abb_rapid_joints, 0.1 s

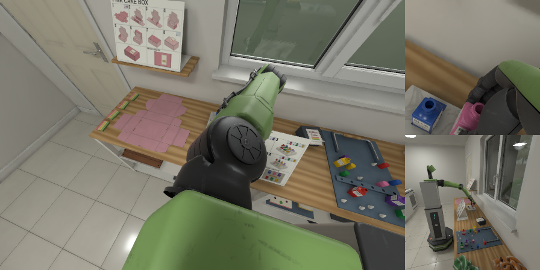R joints -65 73 58 -1 157, 109 -746 853, 21 10 -97, 8 -99 -9, 29, tips 15 24 124, 23 68 125, 7 68 125, -10 43 56. Torso joints 798. Base. Head -72 56. Camera 72 -68 1541, 17 -53 -83, -95 -31 0
MoveAbsJ [-65.0,73.5,58.1,-0.6,156.7], vmax, fine, tool0;
g_MoveTo 29.0;
Set_thumb [15.0,24.1,124.3];
Set_index [23.3,68.1,125.5];
Set_middle [6.7,68.1,125.3];
Set_ring [-10.1,43.0,55.7];
Set_torso [798.0];
Set_base [0.0,0.0,0.0];
Set_head [-72.0,56.0];

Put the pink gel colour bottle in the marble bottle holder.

MoveAbsJ [-65.4,73.5,61.8,-8.3,156.6], vmax, fine, tool0;
g_MoveTo 14.0;
Set_thumb [16.1,40.4,120.4];
Set_index [22.6,60.8,123.8];
Set_middle [5.9,60.8,122.9];
Set_ring [-10.1,42.7,55.9];
Set_base [0.1,0.0,0.0];
